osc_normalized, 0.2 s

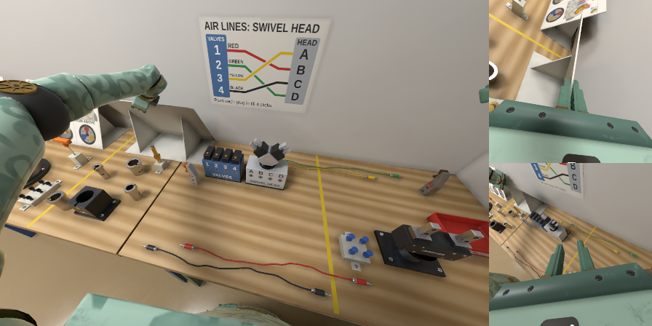R 428 -329 1335, 58 50 -65, 65 -76 0, 26. L 689 513 1134, 40 70 -59, 86 -7 50, 3. Base. Camera 127 12 1433, 70 10 -71, 14 -99 0

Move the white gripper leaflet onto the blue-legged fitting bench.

[0.000, 0.000, 0.000, 0.000, 0.000, 0.000, 0.54, -0.002, -0.002, -0.041, 0.000, 0.000, 0.000, 1.00, 0.000, 0.000, 0.000]
